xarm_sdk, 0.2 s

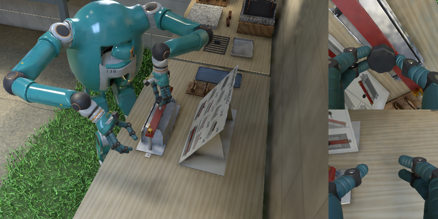R 655 -173 179, 60 52 -61, 65 -76 0, 45, tips 0 -31 146, 12 30 146, -12 31 146. L 477 50 172, 2 0 -100, -100 -7 -2, 34, tips 0 25 145, 12 -26 146, -12 -26 146. Base. Camera 1399 -476 1066, -64 38 -67, 49 87 3
right.set_servo_cartesian([654.9, -173.2, 179.4, -179.8, -52.4, 40.7])
right.set_gripper_position(301)
right.move_thumb(0.0, -31.4, 145.5)
right.move_index(11.5, 30.2, 146.3)
right.move_middle(-11.5, 30.6, 146.4)
left.set_servo_cartesian([476.6, 50.1, 172.2, -178.7, 0.0, -85.9])
left.set_gripper_position(227)
left.move_thumb(0.0, 25.0, 144.8)
left.move_index(11.5, -25.7, 146.5)
left.move_middle(-11.5, -26.0, 146.2)
base.move(0.0, 0.0, 0.0)

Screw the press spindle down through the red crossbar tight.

right.set_servo_cartesian([655.0, -173.3, 179.2, -179.8, -52.4, 40.7])
right.move_thumb(0.0, -31.7, 145.3)
right.move_index(11.5, 30.5, 146.3)
right.move_middle(-11.5, 30.4, 146.4)
left.set_servo_cartesian([476.7, 50.4, 171.3, -179.0, 0.2, -86.8])
left.set_gripper_position(136)
left.move_thumb(0.0, 22.6, 144.4)
left.move_index(11.5, -23.8, 146.0)
left.move_middle(-11.5, -23.8, 145.7)
